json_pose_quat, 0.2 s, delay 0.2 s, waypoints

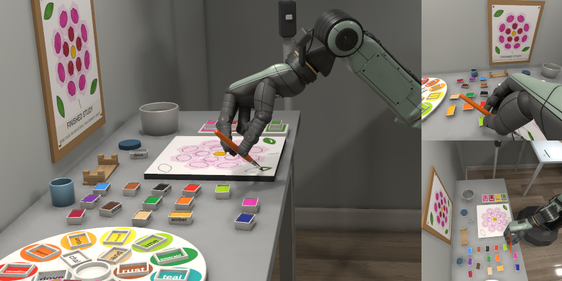R 587 338 88, 20 54 -82, 93 -35 0, 6, tips 20 42 149, 31 66 150, 8 68 149, -14 52 68. Camera 356 1390 425, 25 -93 -29, -97 -24 -5
{"arm": {"position": [0.587, 0.338, 0.088], "rotation": [0.172, -0.786, -0.541, -0.245], "gripper": 0.006, "thumb": [0.020, 0.042, 0.149], "index": [0.031, 0.066, 0.150], "middle": [0.008, 0.068, 0.149], "ring": [-0.014, 0.052, 0.068]}}

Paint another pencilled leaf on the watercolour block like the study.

{"arm": {"position": [0.611, 0.344, 0.088], "rotation": [0.172, -0.785, -0.541, -0.246], "gripper": 0.000, "thumb": [0.025, 0.060, 0.143], "index": [0.029, 0.055, 0.146], "middle": [0.007, 0.062, 0.146], "ring": [-0.013, 0.051, 0.068]}}
